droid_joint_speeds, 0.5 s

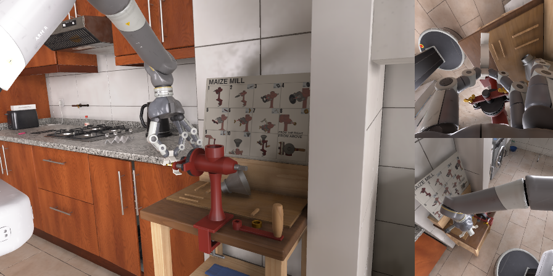R joints 12 34 33 92 -46 76 27, 621 84 186, -3 -10 -99, 94 -34 1, 12, tips 0 -17 175, 30 108 170, 0 18 177, -30 96 175. Torso joints 797. Base. Camera 10 -628 389, 73 66 -18, 66 -75 -4

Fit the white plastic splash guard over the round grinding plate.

[-0.03, -0.10, -0.11, -0.12, 0.14, 0.25, 0.43, 1.00, 0.000, 0.000, 0.000, 0.000, 0.000, 0.000, 0.000, 0.000, 0.000, 0.000, 0.000, 0.000, -0.002, 0.000, 0.000, 0.000]
